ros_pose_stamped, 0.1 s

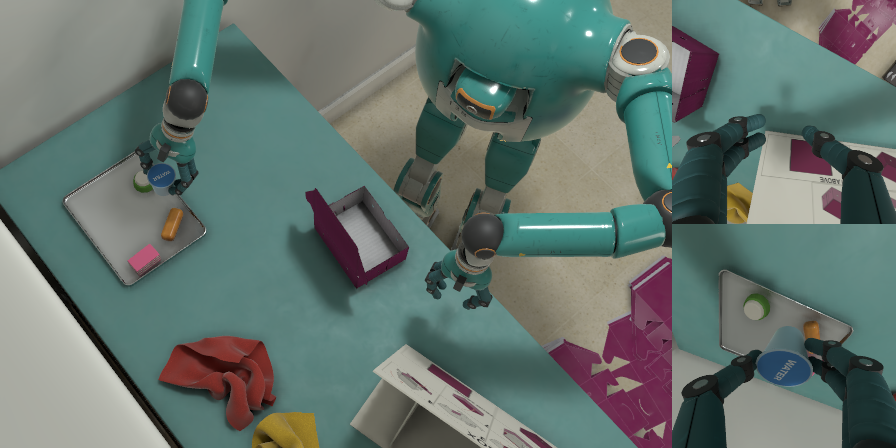R 537 -518 117, 28 -21 -94, 4 98 -20, 45, tips 0 -31 145, 12 30 147, -12 31 147. L 527 95 135, 9 -1 -100, 7 100 0, 40, tips 0 29 145, 12 -28 147, -12 -28 146. Base. Camera 1135 68 1624, -39 -14 -91, -42 91 4
right_pose: {position: {x: 0.5375, y: -0.5177, z: 0.1166}, orientation: {x: 0.006, y: 0.984, z: -0.103, w: 0.144}}
right_gripper: {position: 0.0445}
right_thumb: {thumb_x: 0.0000, thumb_y: -0.0311, thumb_z: 0.1451}
right_index: {index_x: 0.0115, index_y: 0.0304, index_z: 0.1468}
right_middle: {middle_x: -0.0115, middle_y: 0.0308, middle_z: 0.1467}
left_pose: {position: {x: 0.5272, y: 0.0955, z: 0.1347}, orientation: {x: 0.036, y: 0.998, z: -0.002, w: 0.047}}
left_gripper: {position: 0.0397}
left_thumb: {thumb_x: 0.0000, thumb_y: 0.0288, thumb_z: 0.1454}
left_index: {index_x: 0.0115, index_y: -0.0280, index_z: 0.1465}
left_middle: {middle_x: -0.0115, middle_y: -0.0279, middle_z: 0.1465}
base: {forward: 0.0000, left: 0.0000, turn_left: 0.000}

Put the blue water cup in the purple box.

right_pose: {position: {x: 0.5026, y: -0.4721, z: 0.1229}, orientation: {x: -0.003, y: 0.985, z: -0.103, w: 0.138}}
right_gripper: {position: 0.0300}
right_thumb: {thumb_x: 0.0000, thumb_y: -0.0224, thumb_z: 0.1435}
right_index: {index_x: 0.0115, index_y: 0.0236, index_z: 0.1452}
right_middle: {middle_x: -0.0115, middle_y: 0.0239, middle_z: 0.1453}
left_pose: {position: {x: 0.5269, y: 0.0954, z: 0.1335}, orientation: {x: 0.036, y: 0.998, z: -0.002, w: 0.047}}
left_thumb: {thumb_x: 0.0000, thumb_y: 0.0286, thumb_z: 0.1458}
left_index: {index_x: 0.0115, index_y: -0.0282, index_z: 0.1465}
left_middle: {middle_x: -0.0115, middle_y: -0.0277, middle_z: 0.1465}
base: {forward: -0.0001, left: 0.0002, turn_left: 0.000}
